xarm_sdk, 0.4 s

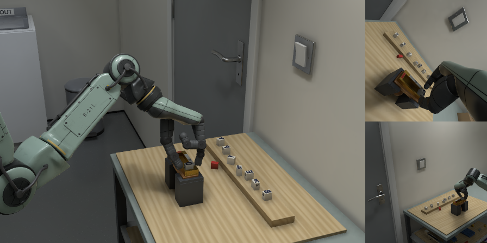R 559 79 121, 1 -37 -93, 99 -14 7, 14, tips 20 33 148, 20 80 150, 9 52 84, -13 48 78. Base. Camera 151 -805 676, 37 83 -42, 91 -40 1
arm.set_servo_cartesian([559.0, 78.9, 120.7, 175.7, 21.2, 80.4])
arm.set_gripper_position(100)
arm.move_thumb(19.6, 33.2, 148.3)
arm.move_index(20.1, 80.0, 150.5)
arm.move_middle(8.5, 51.8, 83.7)
arm.move_ring(-13.4, 48.2, 78.1)
base.move(0.0, 0.0, 0.0)

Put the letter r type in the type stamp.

arm.set_servo_cartesian([576.8, 74.1, 140.4, 175.9, 20.8, 90.5])
arm.set_gripper_position(101)
arm.move_thumb(19.7, 32.9, 148.4)
arm.move_index(19.9, 79.8, 150.4)
arm.move_middle(7.8, 52.0, 88.2)
arm.move_ring(-13.4, 48.4, 79.3)
base.move(-0.2, 0.0, 0.0)
